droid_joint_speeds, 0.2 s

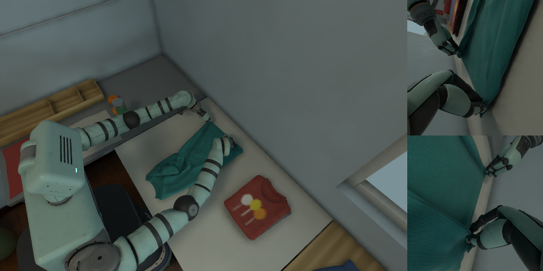R joints 82 10 -32 39 55 -57 -31, 755 6 35, 50 -24 -83, 37 93 -5, 0, tips 14 38 104, 19 48 105, 3 37 105. L joints 71 32 -19 46 91 -74 -61, 744 210 25, 43 9 -90, -21 98 0, 0, tips 12 -30 106, 15 -42 105, 5 -40 107. Torso joints 153. Base. Camera 347 -417 980, 28 49 -83, 84 -54 -3

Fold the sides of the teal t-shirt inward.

[0.02, -0.04, -0.01, -0.09, -0.03, 0.07, -0.04, 1.00, 0.000, 0.000, 0.000, 0.000, 0.000, 0.000, 0.000, 0.000, 0.000, 0.00, 0.00, 0.00, 0.00, 0.00, 0.00, 0.00, 1.00, 0.000, 0.000, 0.000, 0.000, 0.000, 0.000, 0.000, 0.000, 0.000, 0.000, 0.000, 0.000, 0.00]
